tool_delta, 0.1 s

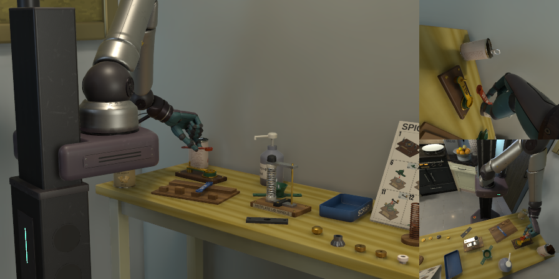R -39 402 1927, 59 77 -26, 48 -7 88, 4, tips 15 32 124, 16 57 126, 7 45 64, -10 42 57, -22 42 52. Base. Camera 1281, 0 19 98, 100 0 0

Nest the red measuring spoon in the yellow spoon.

R512512515515498518496t501508498i501491497m500499500r500499501l501499501
